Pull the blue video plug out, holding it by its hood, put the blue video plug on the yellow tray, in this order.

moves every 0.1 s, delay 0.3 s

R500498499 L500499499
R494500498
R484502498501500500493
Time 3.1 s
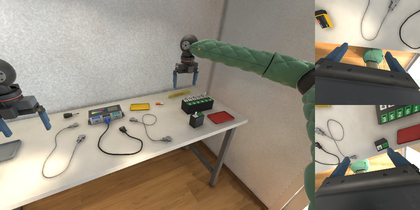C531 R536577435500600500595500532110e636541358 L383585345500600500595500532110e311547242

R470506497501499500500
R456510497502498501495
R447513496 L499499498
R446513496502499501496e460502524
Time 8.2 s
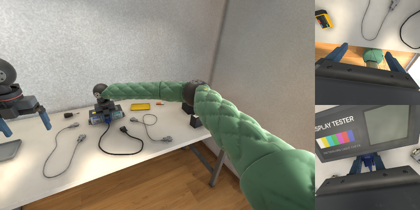C531 R419635430494599513591500542033e542563383 L384585345500600500595500532110e312547243

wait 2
R503498497
R504498495
R505498491
R507498488
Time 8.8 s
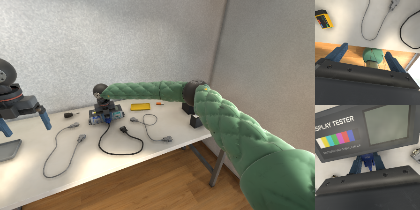C531 R419635430494599514591499543033e543563383 L384585345500600500595500532110e312547243

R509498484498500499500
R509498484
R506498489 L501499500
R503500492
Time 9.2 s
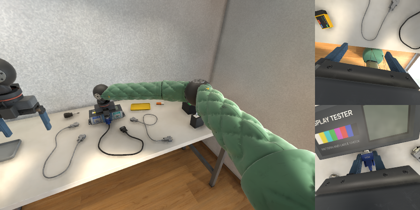C531 R420635426494599514591499542033e545563383 L384585345500600500595500532110e313547242

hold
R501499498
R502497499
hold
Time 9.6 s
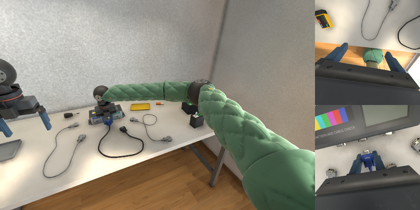C531 R422635422494599513591499542033e547563384 L384585345500600500595500532110e312547243

hold
hold
R504494502500503500500
R507488505500506500500
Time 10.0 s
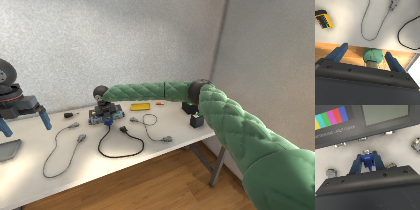C531 R422635422494599513591499542033e548563384 L384585345500600500595500532110e312547243

R513479509500510500500
R519473513500514500500
R523472518500517500500
R525476522500518500500
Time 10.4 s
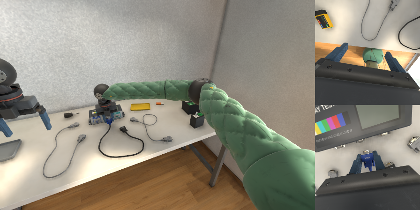C531 R424632424495599514593499537033e549561384 L384585345500600500595500532110e312547243

R526483525500518500500
R528489530500518500500
R529494533500516500500
R528497536500514500500
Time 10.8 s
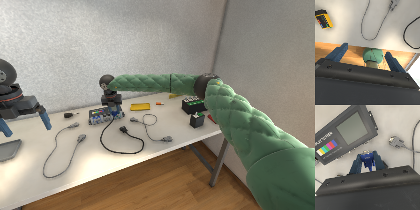C531 R433622433499599515599500512033e554556385 L384585345500600500595500532110e312547243

R527498539501512500500
R525498540501509500500
R522499541 L501498499
R519503541
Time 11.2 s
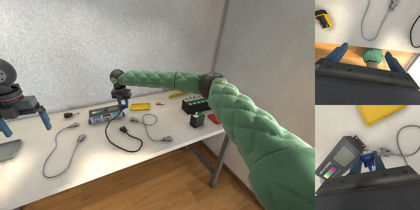C531 R445620448502599514599499489033e558555384 L384585345500600500595500532110e312547242

R516511540500499500500
R513519538500496500500
R510523531501495500500
R508523524501495500500
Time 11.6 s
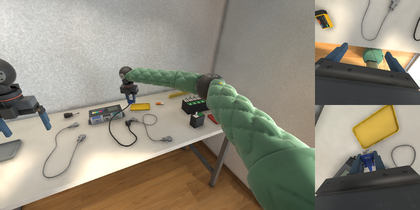C531 R453622466503599514599499483033e556556384 L383585345500600500595500532110e312547242

R505517515501496500500
R503510508501497500500
R501503503
hold
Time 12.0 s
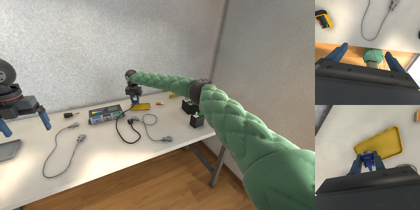C531 R457632479502599514600499490033e549562384 L384585345500600500595500532110e312547242

R501498499
hold
hold
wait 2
R501498498
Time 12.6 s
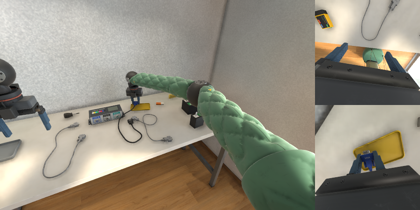C531 R457634481502599515600499492033e547564384 L383585345500600500595500532110e312547242

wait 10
R501504499499500501500
R501508499498500501500
R501510498497500500500
R501508498
R502505499499501500500
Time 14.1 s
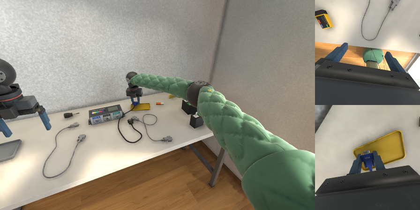C531 R457635481501599513600500492033e547565384 L383585345500600500595500532110e312547242

R502502499
R502500499500500501500
hold
hold
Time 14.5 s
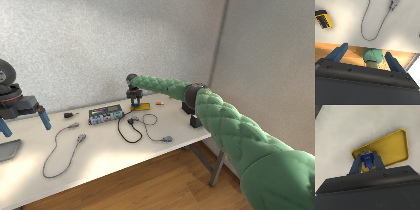C531 R457639481502599511600499491033e544567383 L384585345500600500595500532110e312547242

R501498499
R501498499500500500510
R501498499500500500509
hold
hold
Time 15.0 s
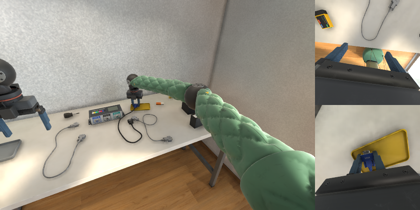C531 R457639481501599511600500492033e544567383 L383585345500600500595500532110e312547242

R502497499
R502493499
R501487499500500500514
R501477498
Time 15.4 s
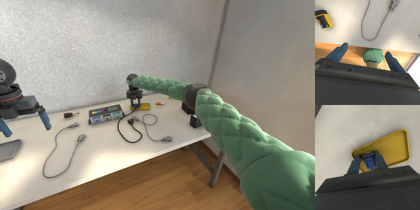C531 R457639481501599510600500492042e544567383 L384585345500600500595500532110e312547242

R501467498500500500531
R502458499
R501451499500500500518
R501450499
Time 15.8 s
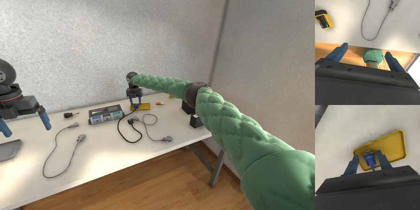C531 R457634481501599510600500492056e545565383 L384585345500600500595500532110e312547242

R501453499500500500518
R501464499
R502476499
R502487499
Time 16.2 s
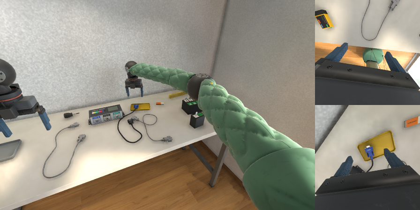C531 R457615481501599511600500492092e546555384 L383585345500600500595500532110e312547242

R502494499
hold
hold
hold
